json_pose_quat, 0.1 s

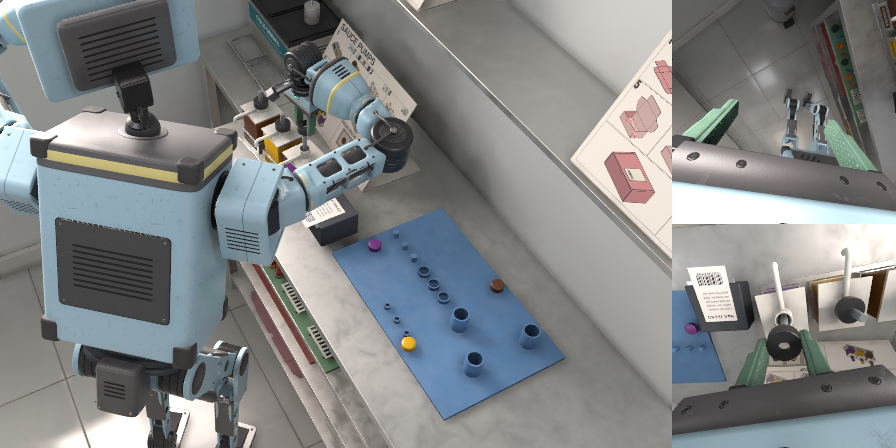R 484 -239 232, 0 0 -100, 63 78 0, 40. L 357 243 407, 0 0 -100, 0 -100 0, 110. Base. Camera -948 -633 1578, 64 14 -76, 22 -97 1
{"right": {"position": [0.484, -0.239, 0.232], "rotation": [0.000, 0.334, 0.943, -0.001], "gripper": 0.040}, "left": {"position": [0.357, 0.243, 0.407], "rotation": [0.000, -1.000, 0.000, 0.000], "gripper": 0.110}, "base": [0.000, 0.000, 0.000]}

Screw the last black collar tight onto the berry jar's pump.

{"right": {"position": [0.483, -0.239, 0.226], "gripper": 0.035}, "left": {"position": [0.357, 0.243, 0.408]}}
